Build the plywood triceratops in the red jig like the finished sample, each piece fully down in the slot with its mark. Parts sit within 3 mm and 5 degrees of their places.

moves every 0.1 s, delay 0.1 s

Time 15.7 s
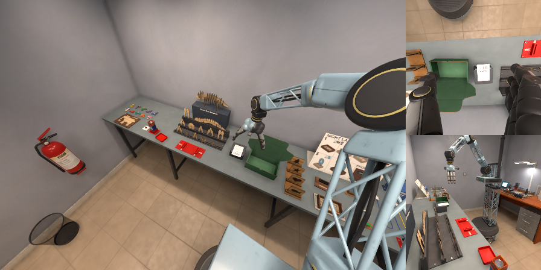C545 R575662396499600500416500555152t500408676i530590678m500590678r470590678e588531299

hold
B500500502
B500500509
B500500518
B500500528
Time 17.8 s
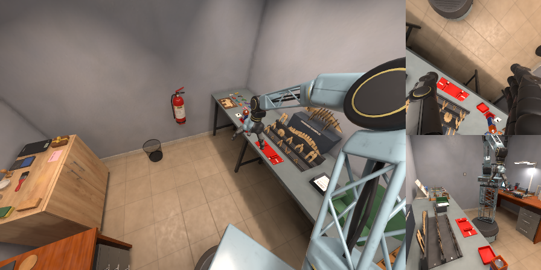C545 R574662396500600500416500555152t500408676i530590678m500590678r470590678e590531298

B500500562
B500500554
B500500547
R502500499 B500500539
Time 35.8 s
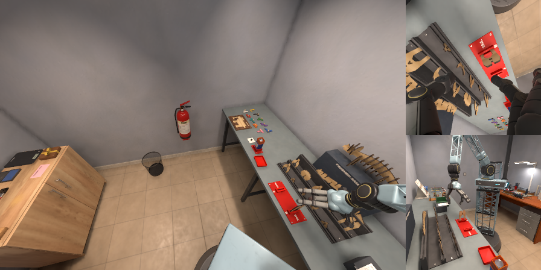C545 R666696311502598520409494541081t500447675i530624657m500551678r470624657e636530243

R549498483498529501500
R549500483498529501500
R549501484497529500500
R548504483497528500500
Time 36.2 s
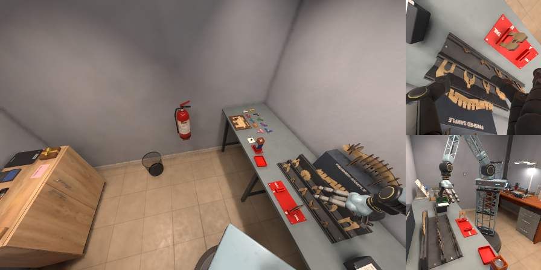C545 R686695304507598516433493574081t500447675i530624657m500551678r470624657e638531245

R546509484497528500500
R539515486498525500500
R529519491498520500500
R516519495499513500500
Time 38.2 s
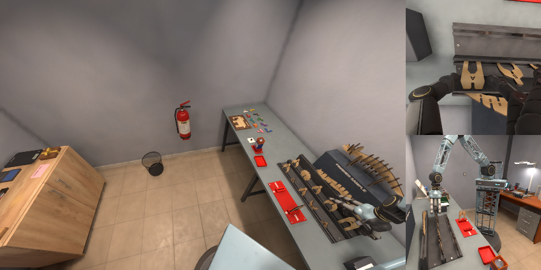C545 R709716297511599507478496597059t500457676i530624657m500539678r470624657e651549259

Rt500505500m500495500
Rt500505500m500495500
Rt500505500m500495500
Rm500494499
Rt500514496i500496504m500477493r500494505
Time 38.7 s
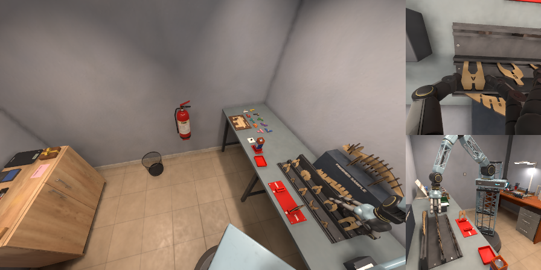C545 R709717297511599507478496598049t500462676i530624657m500535678r470624657e652549259

Rt500524493i500493506m500463486r500493506
Rt500527491i500493506m500459483r500492506
Rt500528491i500492506m500459483r500492506
Rt500529491i500492506m500459483r500492506
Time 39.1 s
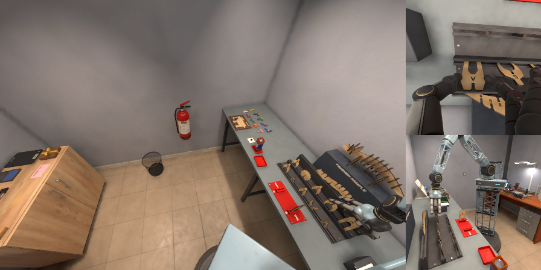C545 R709717297511599507478496598045t500464675i530619662m500532677r470618662e652549259

Ri500492506r500492505
R500498500i500492505r500492505
R500490500t500528491i500492505r500492505
R499481501500499500500i500492505r500492505
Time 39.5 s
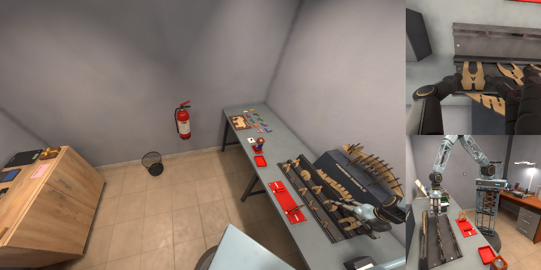C545 R709716296511599507478496598045t500464675i530610669m500532677r470608669e651549259

R494470505501492500500i500492505r500492505
R487465510501484499500i500493504r500492504
R476468518501478499500
R465476528502475499500
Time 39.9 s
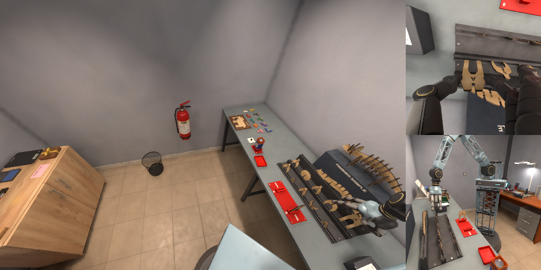C545 R706706298511599509468495595045t500464675i530600674m500532677r470599674e646542254

R458486534502473500500r500497501
R456493535502473499500
R456498535502473499500
R455501536502474499500e496499508
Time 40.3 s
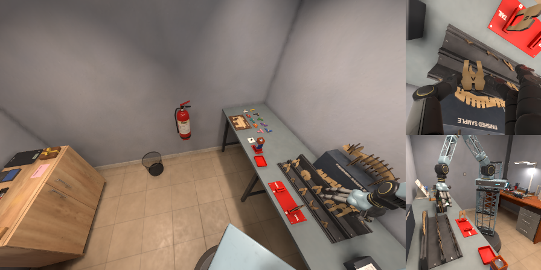C545 R691699311509599515436494576045t500464675i530598675m500532677r470595676e641536251

R455503536502474500500e498501510
R456504536502473500500e500504510
R456505535502473500500e503506510
R456505535502474499500e504507511
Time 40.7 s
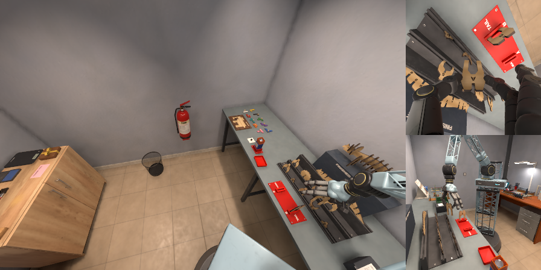C545 R672699325504598519412494547045t500464675i530598675m500532677r470594676e639535256

R456506535502474499500e505508514
R456508535502473499500
R458513535502473500500
R460517533502475500500
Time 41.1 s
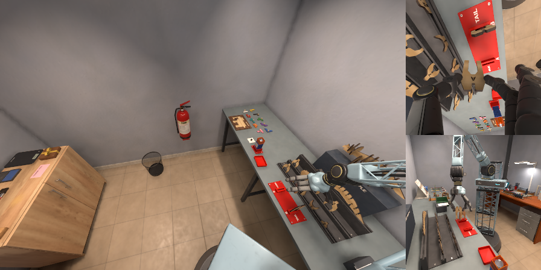C545 R654702340498598522401495511045t500464675i530598675m500532677r470594676e641539262

R468522525502480500500
R478524517502485499500
R489522508501492499500
R497517503
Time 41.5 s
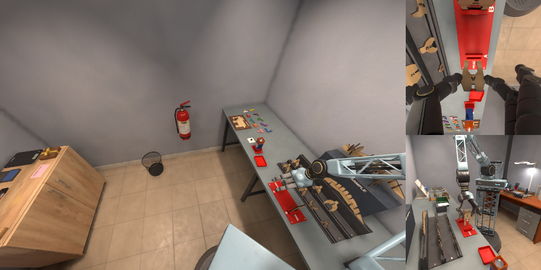C545 R641710350492597522402496481045t500464675i530598675m500532677r470594676e644547271

R500509500
hold
hold
hold
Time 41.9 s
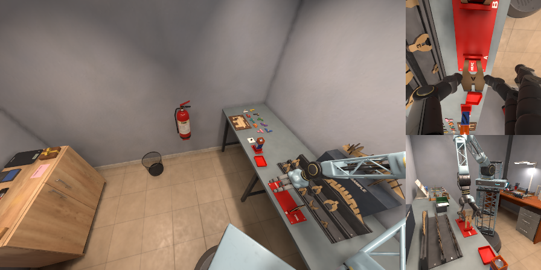C545 R640715351492597523402497479045t500464675i530598675m500532677r470594676e645549275

hold
R501500499500500501500
R501502498501499501500
R502504496502499502500
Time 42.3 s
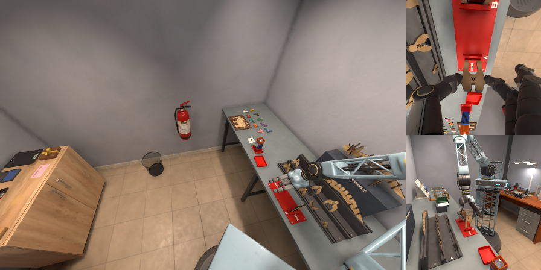C545 R640715351491597523402496479045t500464675i530598675m500532677r470594676e645550275

R501505497
R501505498
R500506500
R499506500
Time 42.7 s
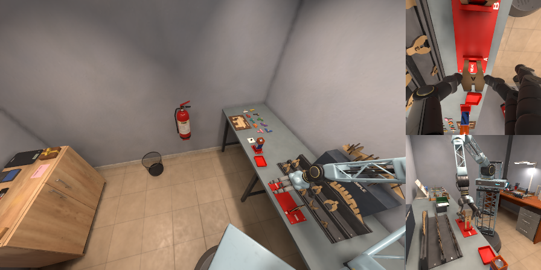C545 R640717350490596524403495478045t500464675i530598675m500532677r470594676e648552273

R500505500
R500505500
R500505500
R500506500
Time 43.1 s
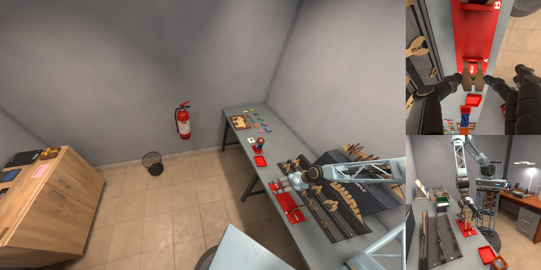C545 R640719350489596524403495478045t500464675i530598675m500532677r470594676e649553274

R500506500
R500506500
hold
hold
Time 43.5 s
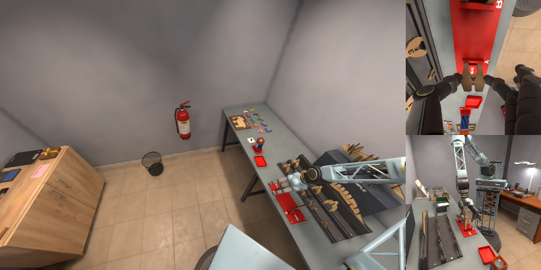C545 R640722350490596524403495478045t500464675i530598675m500533677r470594676e649555276

hold
R500501500499500500500t500524493i500499500m500464487
Rt500510497m500484496
Rt500499500i500501500m500500501
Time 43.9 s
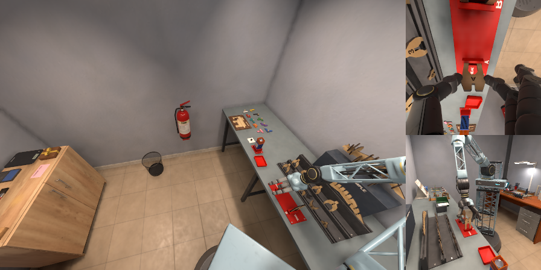C545 R640722350490597524403495478045t500464675i530597675m500533678r470594676e649555276

Ri500501500m500501500
Rt500499500
Rt500499500
Rt500498500m500501499
Rt500494500i500506497m500506500r500507497
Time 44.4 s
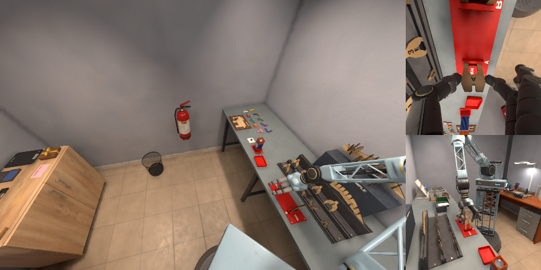C545 R640722350490597524403495478050t500462675i530598675m500535678r470594676e649555276

Rt500489500i500514491m500511500r500516491
Rt500488500i500514491m500512500r500517491
Rt500492500i500513491m500508500r500516490
Ri500514489m500503500r500514491
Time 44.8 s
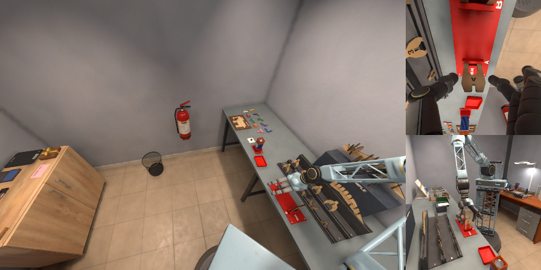C545 R640722350490597524403495478070t500452675i530611668m500546678r470610668e649555276

Ri500511491r500512491
R500499500t500502500i500509493m500499500r500509493
R500492499t500505500m500495500
R500482499499500500500t500509500m500492500r500502498
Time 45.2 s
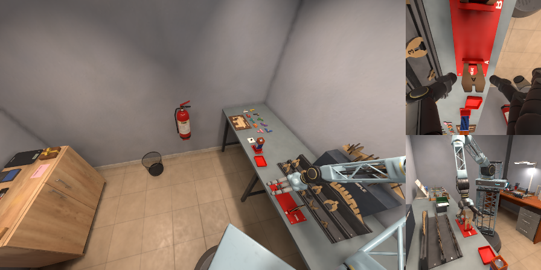C545 R640722350490597523403495478073t500451675i530624657m500547678r470623658e649555276

R500468500498500500500t500511500m500489500
R503459500496500499500t500512500m500488500
R518460496494500499500t500512500m500488500
R535466491493500500500t500511500m500489500
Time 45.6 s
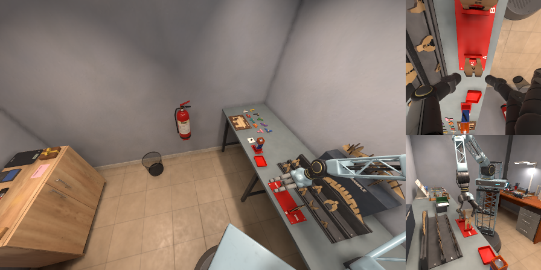C545 R641708350491598520403495478050t500462676i530625657m500535678r470622659e646548270

R551476487493500500500t500506499i500498501m500491498r500501499
R556484485494499500500t500500501i500499500m500499500r500503497
R556489485494499500500t500501500m500499500r500503497
R557491485493500500500t500504499i500501500m500495499r500503497
